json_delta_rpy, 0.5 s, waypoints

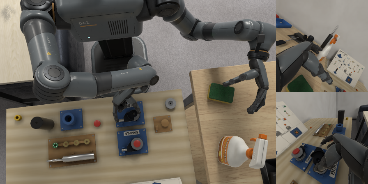R 437 39 73, 69 17 -70, 16 -98 -7, 56, tips 16 -2 124, 28 95 125, 6 45 63, -14 43 56. L 444 426 286, 53 -79 -33, -83 -55 0, 96, tips 17 13 122, 29 -106 124, 6 -107 125, -18 -107 121. Camera 539 76 1013, -20 2 -98, 12 99 0

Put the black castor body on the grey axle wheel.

{"right": {"position": {"x": 0.1, "y": -2.0, "z": -14.9}, "rotation": {"roll": 0.0, "pitch": 0.0, "yaw": -2.6}, "grip": 0.42, "thumb": {"thumb_x": 3.0, "thumb_y": 14.0, "thumb_z": 1.0}, "index": {"index_x": -0.9, "index_y": -13.7, "index_z": 1.4}, "middle": {"middle_x": 0.0, "middle_y": 0.1, "middle_z": 0.0}, "ring": {"ring_x": 0.1, "ring_y": 0.0, "ring_z": -0.1}}, "left": {"position": {"x": 0.0, "y": 0.1, "z": -0.1}}}
